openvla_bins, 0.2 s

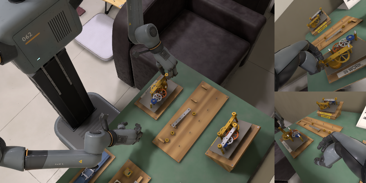R -27 147 1167, 12 -25 96, 96 29 -4, 30, tips 17 23 123, 26 70 125, 6 70 125, -15 71 121. L 131 -78 1245, 10 49 87, -78 -50 37, 11, tips 17 -33 123, 25 -60 123, 6 -61 123, -14 -43 57. Base. Camera 1158, -7 -47 -88

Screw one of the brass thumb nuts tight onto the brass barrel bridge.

128 128 128 128 128 128 80 128 128 128 128 128 128 128 128 128 128 128 128 128 128 128 124 99 76 35 128 130 128 128 127 128 128 126 128 128 128 128 128 128 128
